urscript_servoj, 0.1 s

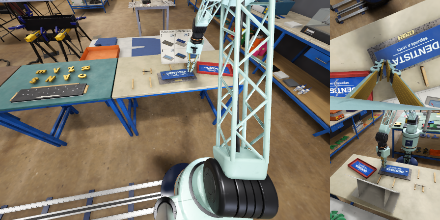R joints 11 48 84 0 47 18, 909 -167 952, 1 0 -100, 48 88 0, 9. Torso joints 146. Base. Camera 50 200 1565, 57 -9 -81, -15 -99 0
servoj([0.1868, 0.8440, 1.4640, -0.0048, 0.8271, 0.3166])
rq_move(242)
set_torso([0.146])
set_base([0.000, 0.000, 0.0000])

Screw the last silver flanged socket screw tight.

servoj([0.1881, 0.8573, 1.4648, 0.0005, 0.8188, 0.6962])
rq_move(249)
set_base([0.000, 0.000, -0.0001])
